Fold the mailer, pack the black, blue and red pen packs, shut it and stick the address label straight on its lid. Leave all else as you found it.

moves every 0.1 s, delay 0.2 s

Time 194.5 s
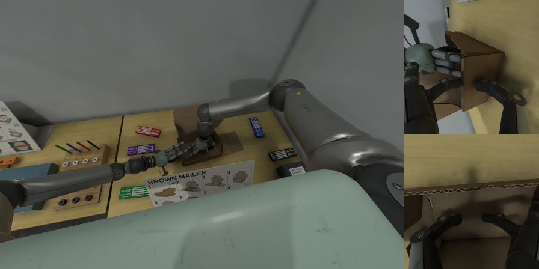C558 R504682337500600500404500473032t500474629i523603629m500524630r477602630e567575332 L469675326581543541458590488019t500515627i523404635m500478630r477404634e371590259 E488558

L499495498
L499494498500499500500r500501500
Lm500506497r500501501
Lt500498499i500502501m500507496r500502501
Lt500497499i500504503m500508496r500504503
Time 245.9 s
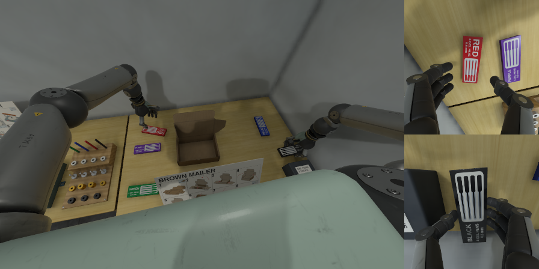C558 R631673334500600500478500598051t500466645i523535647m500535647r477535647e638557276 L418661375500600500480500402071t500545645i523456646m500456646r477456646e412563306 E488558

hold
hold
hold
hold
R487496499500492500500
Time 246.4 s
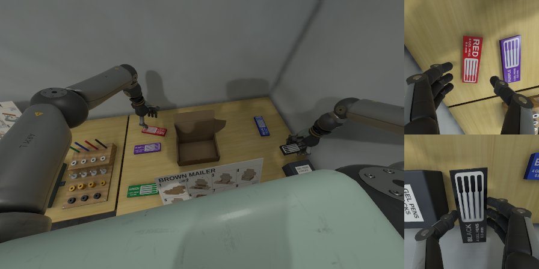C558 R631668334500600500478500598051t500466645i523535647m500535647r477535647e639554274 L419661375500600500480500402071t500545645i523456646m500456646r477456646e412563306 E488558

R474494499500484500500
R469493500500481500500
R470492499500481500500
R470492499500481500500
R469493499500481500500
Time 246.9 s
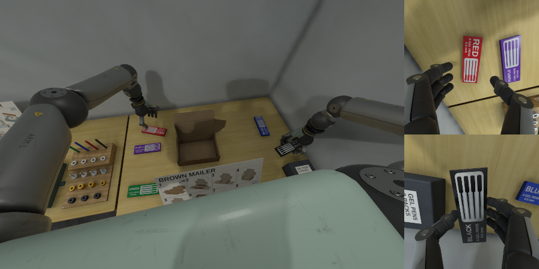C558 R621666334500600500457500590051t500466645i523535647m500535647r477535647e638555275 L418661375500600500480500402071t500545645i523456646m500456646r477456646e412563306 E488558

R469493500501481501500
R470492499501481500500
R470492499500481500500
R470493499500481500500
R470493499500481500500
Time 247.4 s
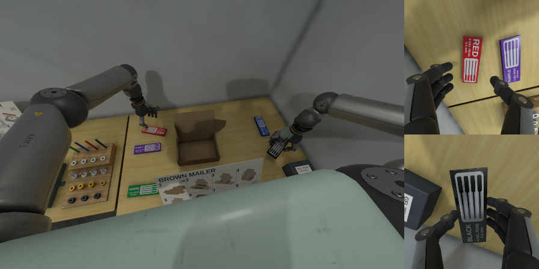C558 R605663334500600500427500569051t500466645i523535647m500535647r477535647e637557278 L419661375500600500480500402071t500545645i523456646m500456646r477456646e412563306 E488558

R470493499500481500500
R471493499500481500500e492504518
R470493499500481500500e491504519
R470492500500481500500
R470493499500481500500
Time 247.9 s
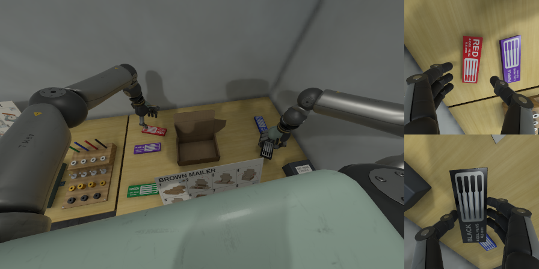C558 R590660335500600500409500541051t500466645i523535647m500535647r477535647e634560285 L419661375500600500480500402071t500545645i523456646m500456646r477456646e412562306 E488558

R470493499500482501500
R469494499500481501500
R470495499500481500500
R470495499500481500500e483502524
R470496500500481500500e482495526
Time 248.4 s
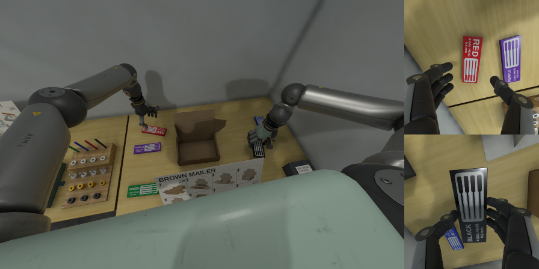C558 R572656335500600500400500503051t500466645i523535647m500535647r477535647e629563294 L419661375500600500480500402071t500545645i523456646m500456646r477456646e412562306 E488558

R470497500501481500500e481492526
R470497499501481500500e479491526
R470498498500481500500e478489526
R470499498500481500500e474488527
R471500499500482500500e474494524
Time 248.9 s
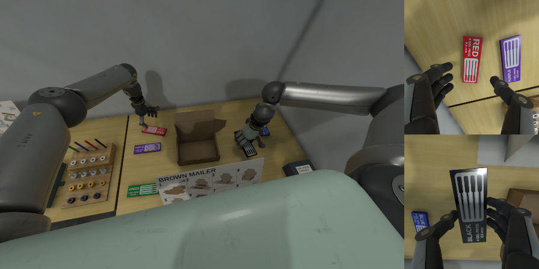C558 R556655336500600500406500467051t500466645i523535646m500535647r477535647e619560307 L419661375500600500480500402071t500545645i523456646m500456646r477456646e412562306 E488558

R470501500500481500500e474498522
R470502499500481500500
R469501499500481500500
R470501499500481501500
R470501499501481501500
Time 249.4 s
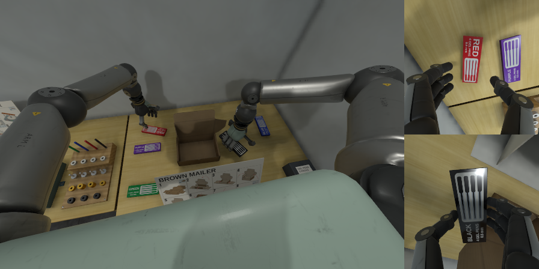C558 R541656336500600500421500438051t500466645i523535646m500535647r477535647e606557320 L419661375500600500480500402071t500545645i523456646m500456646r477456646e412562306 E488558

R470502498501481500500
R470502499500481500500e466492517
R470502499500482500500e465488516
R471501500500482500500
R470501499500481501500
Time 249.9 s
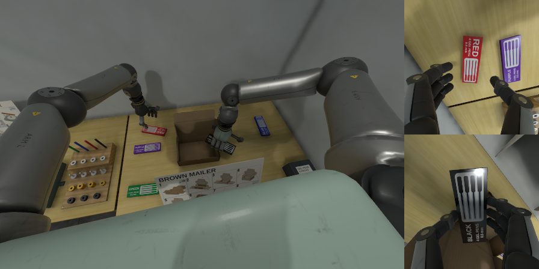C558 R523658336500600500452500412051t500466645i523535646m500535647r477535647e590557328 L419661375500600500480500402071t500545645i523456646m500456646r477456646e412562306 E488558

R470501499500481501500
R471502499501481500500
R470502499501481500500
R470504499500481501500
R471511499500482501500
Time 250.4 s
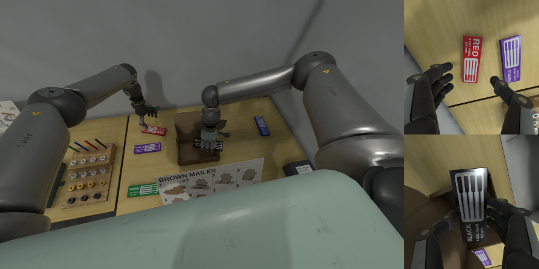C558 R507659337500600500486500401051t500466645i523535646m500535647r477535647e574556334 L419661375500600500480500402071t500545645i523456646m500456646r477456646e412562306 E488558

R475518499501484500500
R485513499501490500500
hold
hold
hold
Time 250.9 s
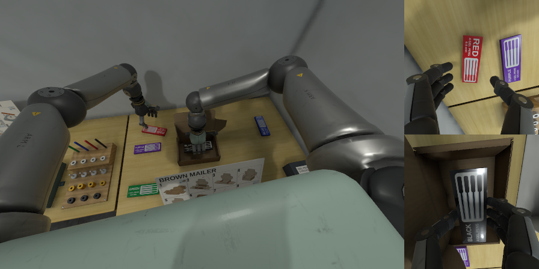C558 R495665337500600500513500401051t500466645i523535646m500535647r477535647e559560335 L419661375500600500480500402071t500545645i523456646m500456646r477456646e413562306 E488558

R501499499
hold
hold
R501499500
hold
hold
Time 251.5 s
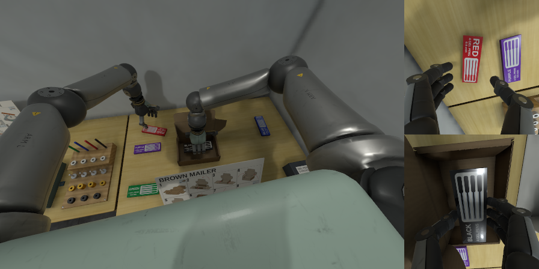C558 R495665337500600500513500401051t500466645i523535646m500535647r477535647e559560335 L419661375500600500480500402071t500545645i523456646m500456646r477456646e413562306 E488558

R501499499
hold
R500512499
R499534499500499500500
R499544498t500511498i500495500m500494499r500494499e488525496
R499539498
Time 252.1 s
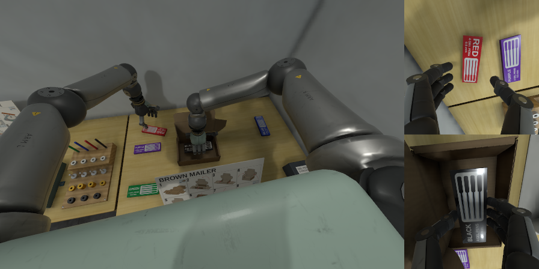C558 R495669337500600500513500401051t500466645i523535646m500535647r477535647e559561335 L419661375500600500480500402071t500545645i523456646m500456646r477456646e413562306 E488558

R500525499t500505499i500497500m500497499r500497499
Rt500499500i500500499m500500501r500500501
R501500499m500501500r500501500
Ri500501500
hold
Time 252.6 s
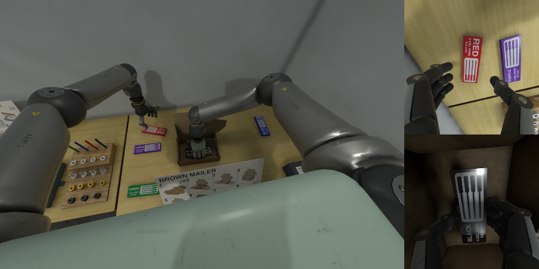C558 R495684337500600500514500401053t500465645i523536647m500536647r477536647e555571333 L419661375500600500480500402071t500545645i523456646m500456646r477456646e413562306 E488558

Rt500499500i500501500m500501500r500501500
Rt500497500i500503500m500504500r500504500
R500499499t500496500
Ri500502500m500502500r500502500
Rt500497500i500499500m500499500r500499500
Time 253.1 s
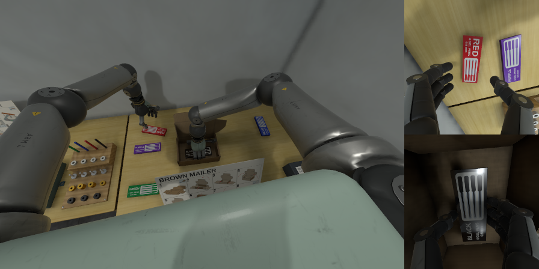C558 R495684337500600500513500401056t500464645i523537647m500537647r477537647e555571333 L419661375500600500480500402071t500545645i523456646m500456646r477456646e413562306 E488558

Rt500496500i500502500m500501500r500502500
Rm500502500r500502500
Rm500502500
hold
R501492499
R501479499
R501468500
R500463499
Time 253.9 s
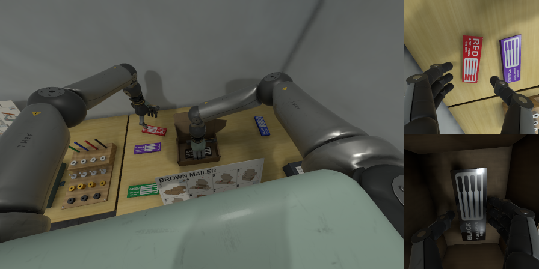C558 R495683337500600500514500401065t500458645i523541647m500541647r477541647e556570333 L419661375500600500480500402071t500545645i523456646m500456646r477456646e413562306 E488558

R500461499
R501461499
R513470496499504500500e515482501
R533486491499512499500e532491498
R547498488500518500500t500499500i500501500e544500494
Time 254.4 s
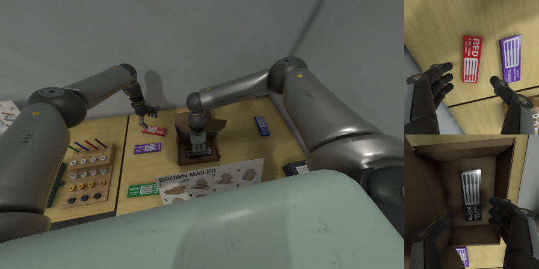C558 R495664337500600501513501401065t500458645i523541647m500541647r477541647e560559335 L419661375500600500480500402071t500545645i523456646m500456646r477456646e413562306 E488558

R552500488500519500500e547500491
R552500493500519500500
R549500500500519500500
R546500508499519499500t500499500i500501500m500501500r500501500
R545500516499519499500
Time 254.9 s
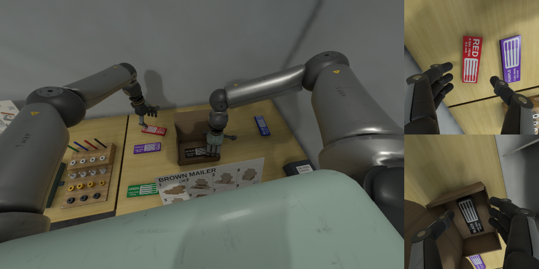C558 R515659332500600500487500401066t500458645i523541647m500541647r477541647e583556331 L419660375500600500480500402071t500545645i523456646m500456646r477456646e412562306 E488558

R543500523500519500500
R543500528500519500500e529495483
R542500530500519499500t500499500i500501500m500501500r500501500
R541500531500519499500
R541500531501519500500
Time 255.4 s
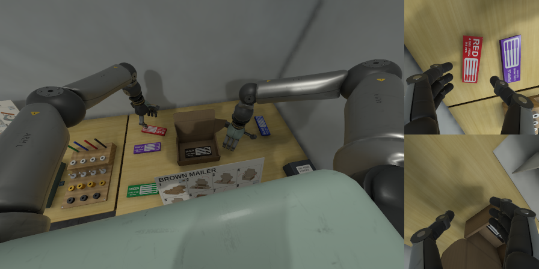C558 R543660342499600500449499414067t500457645i523542647m500541647r477541647e604555321 L419660375500600500480500402071t500545645i523456646m500456646r477456646e412562306 E488558

R542499531501519500500
R542499531500519499500t500499500m500501500r500501500
R541500531500519499500e502498498
R540500530501518500500t500499500
R541499531501518500500
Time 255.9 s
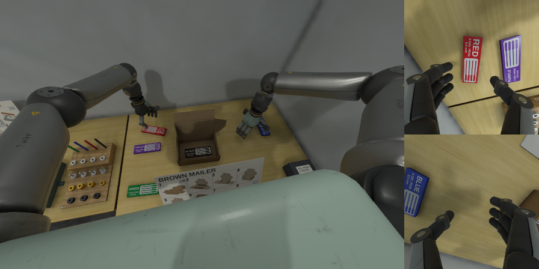C558 R566660359500600500422500438068t500456645i523542647m500542647r477542647e613555315 L419660375500600500480500402071t500545645i523456646m500456646r477456646e412562306 E488558

R542499531500519499500t500499500i500501500m500501500r500501500
R541499531500519499500
R541500531501519499500t500499500
R541500531501519499500
R531499523500514500500
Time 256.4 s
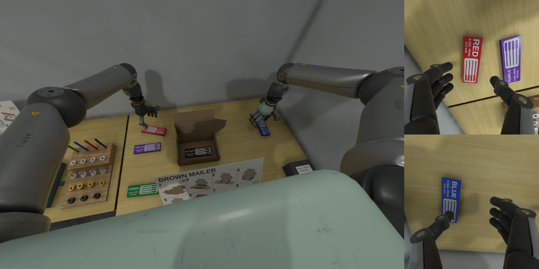C558 R589661376500600499405500469070t500456645i523543647m500543647r477543647e612555315 L419660375500600500480500402071t500545645i523456646m500456646r477456646e412562306 E488558

R514498510501506500500
R503498500501502499500
hold
hold
hold
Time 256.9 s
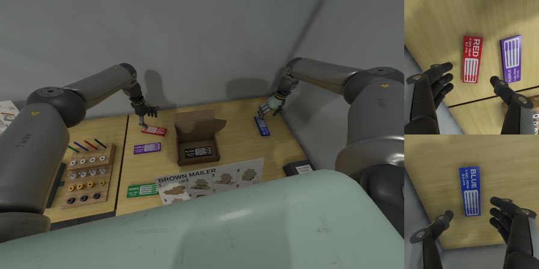C558 R603661386500600500401500489070t500455645i523543647m500543647r477543647e606558319 L419660375500600500480500402071t500545645i523456646m500456646r477456646e412562306 E488558

hold
R498499499
hold
hold
hold
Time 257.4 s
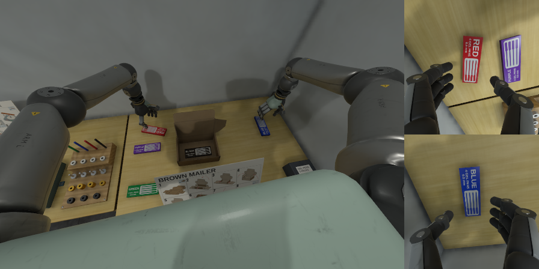C558 R603661386500600500401500489070t500455645i523543647m500543647r477543647e606558319 L419660375500600500480500402071t500545645i523456646m500456646r477456646e412562306 E488558

R499518496 L501519499
R499538495 L502539500
R500542495 L502545499e544535503
R500536496 L501540499501499500500t500499500i500501500m500501500r500501500e547536499
R499530496 L501531499e537533495
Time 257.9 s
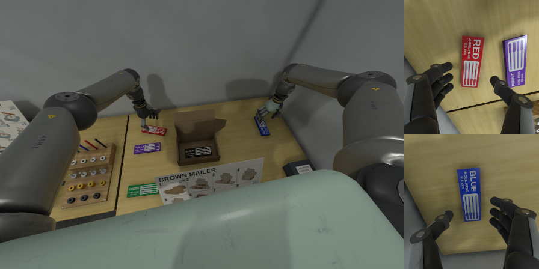C558 R603669386500600500401500489070t500455645i523543647m500543647r477543647e604563320 L419669376500600499480499402071t500545645i523456646m500456646r477456646e419568307 E488558

R498524497 L501523497501500500500
R499512497 L498512496
hold
hold
Rt500502500i500498500m500498500r500498500 Lt500498500i500502500m500502500r500502500
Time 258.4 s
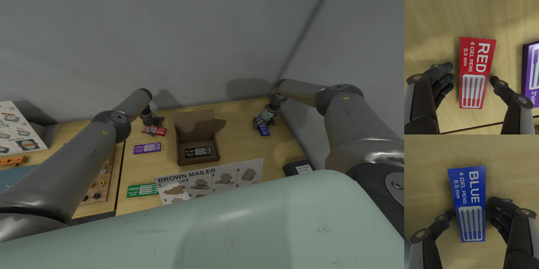C558 R602685385500600500401500489070t500455645i523543647m500543647r477543647e598572321 L419685376500600500480500402070t500545645i523457646m500457646r477457646e433582305 E488558

Rt500503500i500499500m500499500r500499500 Lm500501500
Rt500507500i500497500m500497500r500497500 Lt500494500i500503500m500503500r500503500
Rt500501500i500499500m500499500r500499500 Lt500499500i500501500m500501500r500501500
Rt500504500i500497500m500497500r500497500 Lt500496500i500503500m500503500r500503500
Rt500501500i500499500m500499500r500499500 L500498496t500492499i500505500m500505500r500505500
Rt500502500 Lt500488499i500507500m500507500r500507500
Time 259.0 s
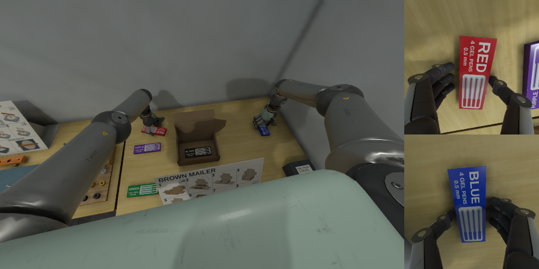C558 R603685385500600500401500489065t500459645i523541647m500541647r477542647e598572321 L419685376500600500481500402065t500542645i523459646m500459647r477459646e433582305 E488558

Rt500506500i500497500m500497500r500497500 Lt500500501i500501500m500501500r500501500
Rt500502500 Lt500501500i500501500m500501500r500501500
Ri500499500m500499500r500499500 Lt500502500m500501500
Rt500505500i500497500m500497500r500497500 Lt500498500i500502500r500502500
Rt500509499i500495500m500495500r500495500 Lt500498500i500501500r500501500
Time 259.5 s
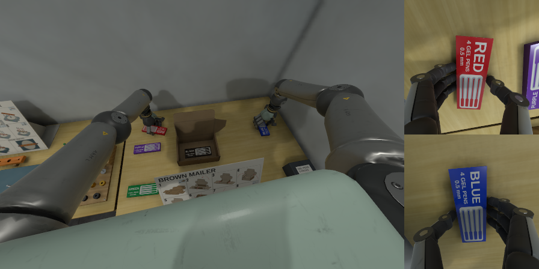C558 R603685385500600500401500489058t500462645i523538647m500538647r477538647e598572321 L419685376500600500481500402056t500537645i523463646m500463647r477464646e433582305 E488558

Rt500502500i500497500m500497500r500497500 Lt500494499i500503500m500503500r500503500
Rt500501500i500499500m500499500r500499500 Lt500490498i500505499m500505499r500505499
Rt500505499i500498499m500498499r500498499 Lt500489498i500506499m500505499r500506499
Rt500509498i500496499m500496499r500496499 Lt500489498i500506499m500506499r500506499
Rt500511498i500495499m500495499r500495499
hold
R499496498t500511498i500494500m500494500r500494500 L499496496i500506499r500506499
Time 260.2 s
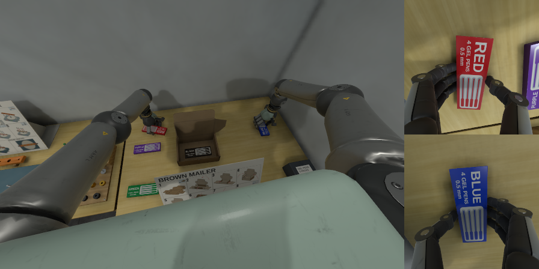C558 R603685385500600500401500489053t500465645i523536646m500536647r477536646e598572321 L419685376500600500481500402051t500534644i523465646m500465646r477465646e433582305 E488558

R499485498 L499485496e488485504
R500471499 L499471496e475471507
R500459499 L499458496e465464505
R499457498e511475498 L500457495e470466502
R500472498 L500471496
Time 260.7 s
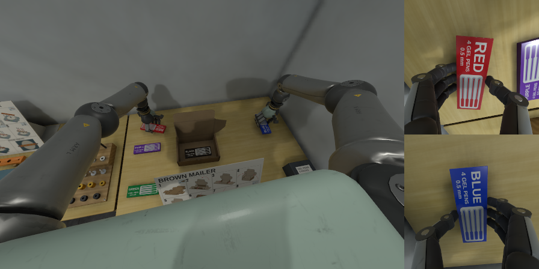C558 R603677384500600500401500489051t500467645i523535647m500535647r477535647e601568320 L419677376500600500481500402051t500534645i523465646m500465646r477465646e426575306 E488558

R500490498 L501490496
hold
L500500498
R497498496500499500500
R486493481500493500500
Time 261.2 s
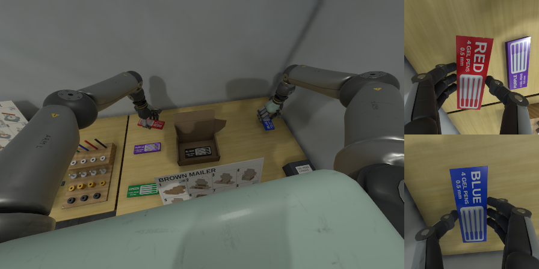C558 R603668385500600500401500489051t500467645i523535647m500535647r477535647e606561319 L420668376500600500481500402051t500534645i523465646m500465646r477465646e417565307 E488558

R475489465500486500500
R470488457500483500500
R469487457500483500500
R469488458500483500500
R469489459500483501500
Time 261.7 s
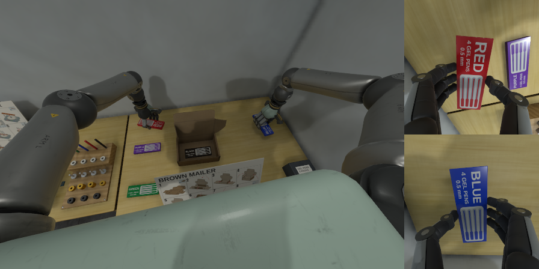C558 R592664371500600500405500469051t500467645i523535647m500535647r477535647e615557312 L419668376500600500481500402051t500534645i523465646m500465646r477465646e417565307 E488558

R469489458499482501500e508493492
R469488458499482500500
R468488459500483500500
R468489460500483500500
R465491465499482500500
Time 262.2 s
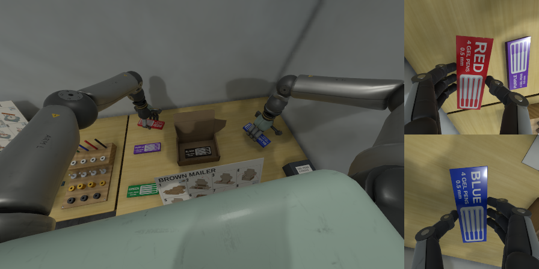C558 R577659351500600500418500442051t500467645i523535647m500535647r477535647e622553305 L420668376500600500481500402051t500534645i523465646m500465646r477465646e417565307 E488558

R462493471499482500500
R458496478499482501500e477499524
R454498484499482501500
R451500492500482500500
R448502498500482500500 L499498497500502500500
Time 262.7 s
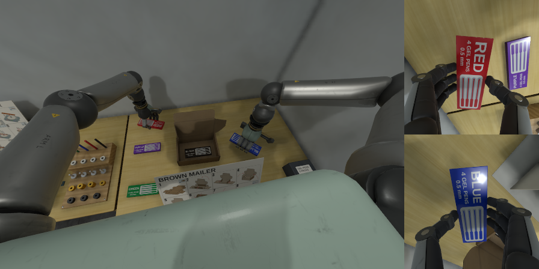C558 R555655334500600500445500417051t500467645i523535647m500535647r477535647e618553310 L420667376500600500481500402051t500534645i523465646m500465646r477465646e417565307 E488558

R449503501500483500500 L500497491500508500500
R449504502500483501500 L502497486500515500500
R448504502500483501500e448501525 L503496483500518500500
R449503502500483500500e449500521 L503496483500518500500
R448503503501482500500 L502495483500518500500
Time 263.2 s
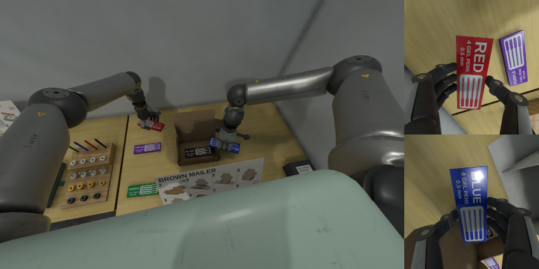C558 R527657334500600500475500403051t500467645i523535647m500535647r477535647e595555326 L420667372500600500466500406051t500534645i523465646m500465646r477465646e412562306 E488558

R450505502500483501500 L502496484500518499500
R453510503500484501500 L502497484500518499500
R457516503501485501500 L503496484500519500500
R473530501501491500500 L503495485500519500500
R488542500500496500500 L503495485500518500500
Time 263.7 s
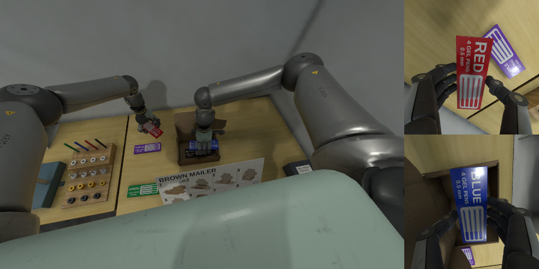C558 R500661337500600499507499400051t500467645i523535647m500535647r477535647e568558335 L422666364500600500436500423051t500534645i523465646m500465646r477465646e403557302 E488558

R498540499500499501500 L504496485500518500500e495490498
R501531499501500501500t500508499i500495499m500495499r500495499 L504496485500518500500
R502515499t500503500i500498500m500498500r500498500 L504496484499518500500
R501504498t500499500i500501500m500501500r500501500 L503496484499518500500
L502496485500518500500
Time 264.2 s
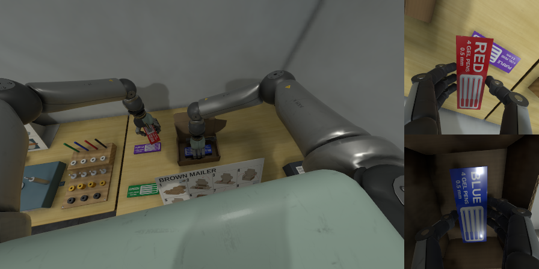C558 R495680337500600500513500401051t500466645i523535647m500535647r477535647e556569334 L424664357500600500413500451051t500534645i523465646m500465646r477465646e397551300 E488558

L503496485500518500500
L504496485500518500500
Rt500499500i500502500m500502500r500502500 L503496485500518500500
Rt500494500i500505500m500505500r500505500 L503496485500519500500e494498496
R501496499t500491500i500506500m500506500r500506500e498495501 L503496485500518500500e493501495
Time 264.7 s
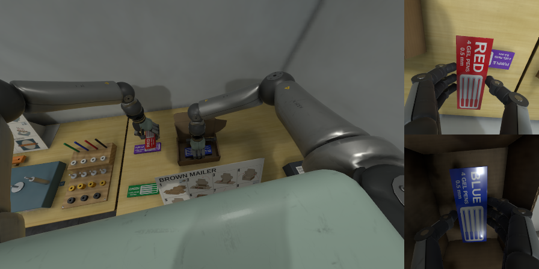C558 R495680337500600500513500401054t500464645i523537647m500537647r477537647e557570334 L425662349500600500401500483051t500534645i523465646m500465646r477465646e393547298 E488558

R501481499t500493500i500504500m500504500r500504500 L503496484500518500500
R501464499t500497500i500501500m500501500r500501500 L504496484500518499500
R501453500 L504496485500518500500
R503453499499501500500 L503496485500518500500e495498496
R512469497498508501500 L503496485500518500500e492503494
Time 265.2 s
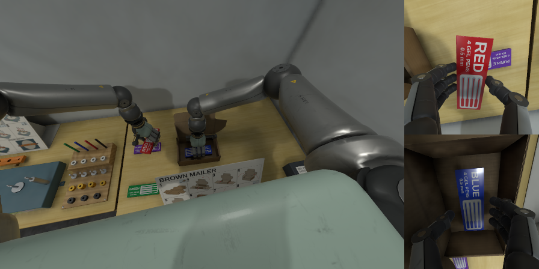C558 R495670337500600500513500401067t500457645i523542647m500542647r477542647e558565335 L427661341500600500402500518051t500534645i523465646m500465646r477465646e389545294 E488558

R521486495497515502500 L503496485500518500500
R526492494496518502500 L504496485500519500500
R527493494495518503500 L504496485500518500500
R526493494495518503500e535499492 L503497485500518500500
R526493494496519503500e535498490 L503496485500519500500e496504496
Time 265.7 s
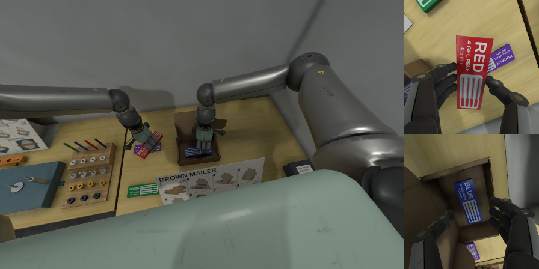C558 R502657335497600497495497400066t500457645i523542647m500542647r477542647e571557334 L428659334500600500412500548051t500534645i523465646m500465646r477465646e385543291 E488558

R525493495496518503500e535499489 L503496485500518500500e494506496
R525493496495518503500 L503497484500518500500e494502495
R525493497496519503500 L503496486500518500500e494504495
R525493498496518503500 L503496486500518500500e493506494
R525493500496518503500 L503496485499518500500
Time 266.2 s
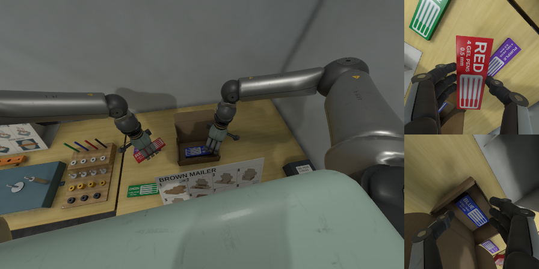C558 R516654333488599491461487409066t500457645i523542647m500542647r477542647e591557328 L429658326500600500434500575051t500534645i523465646m500465646r477465646e382544289 E488558

R525493501496518503500 L503497485500518500500
R525493503496518503500 L502496485500518500500
R525493505495519503500 L503496484500518500500
R524493506495518502500 L503496485500518500500
R523493507496518502500 L502497486500517500500
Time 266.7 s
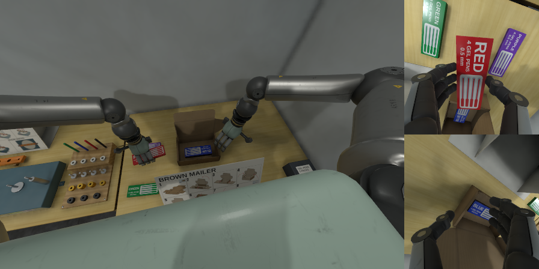C558 R531650334478597490431477431066t500457645i523542647m500542647r477542647e609557317 L431656318500600500467500595051t500534645i523465646m500465646r477465646e379544286 E488558

R523493508496518503500 L501498491500510500500
R524493509496519503500
R523493510496518503500
R524492510496518503500 L500500499500500500500
R524492510496518503500e514494482
